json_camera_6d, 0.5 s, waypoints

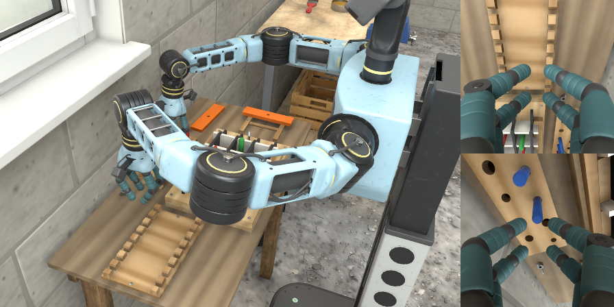R -178 -50 1351, -13 85 51, 74 43 -52, 22, tips 19 -19 131, 19 19 131, -19 19 131, -19 -19 131. L -200 87 1048, -4 80 59, -93 -25 27, 13, tips 19 15 131, 19 -15 131, -19 -15 131, -19 14 131. Base. Camera 836, 4 -81 -59
{"right": {"position": [-0.178, -0.050, 1.351], "rotation": [0.664, -0.310, 0.680, 0.736, 0.428, -0.524], "gripper": 0.022, "thumb": [0.019, -0.019, 0.131], "index": [0.019, 0.019, 0.131], "middle": [-0.019, 0.019, 0.131], "ring": [-0.019, -0.019, 0.131]}, "left": {"position": [-0.200, 0.087, 1.048], "rotation": [-0.365, 0.541, -0.758, -0.930, -0.247, 0.271], "gripper": 0.013, "thumb": [0.019, 0.015, 0.131], "index": [0.019, -0.015, 0.131], "middle": [-0.019, -0.015, 0.131], "ring": [-0.019, 0.014, 0.131]}, "base": [0.000, 0.000, 0.000]}

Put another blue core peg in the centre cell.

{"right": {"position": [-0.178, -0.035, 1.362], "rotation": [0.659, -0.313, 0.683, 0.742, 0.420, -0.523], "gripper": 0.022, "thumb": [0.019, -0.018, 0.131], "index": [0.019, 0.019, 0.131], "middle": [-0.019, 0.018, 0.131], "ring": [-0.019, -0.019, 0.131]}, "left": {"position": [-0.200, 0.086, 1.048], "rotation": [-0.376, 0.535, -0.756, -0.926, -0.254, 0.281], "gripper": 0.013, "thumb": [0.019, 0.015, 0.131], "index": [0.019, -0.015, 0.131], "middle": [-0.019, -0.016, 0.131], "ring": [-0.019, 0.014, 0.131]}, "base": [0.000, 0.000, 0.000]}
